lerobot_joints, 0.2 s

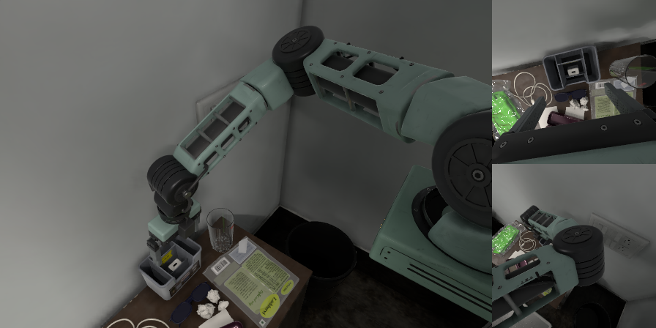R joints 32 92 59 105 70 -59 -100, 699 -22 672, 14 0 -99, 1 -100 0, 110. Torso joints 675. Camera 303 243 1287, 46 -62 -63, -80 -60 1
{"j1.pos": 32.3, "j2.pos": 91.7, "j3.pos": 59.2, "j4.pos": 105.1, "j5.pos": 70.0, "j6.pos": -59.4, "j7.pos": -99.8, "grip.pos": 100, "t1.pos": 674.9}

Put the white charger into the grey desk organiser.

{"done": true}
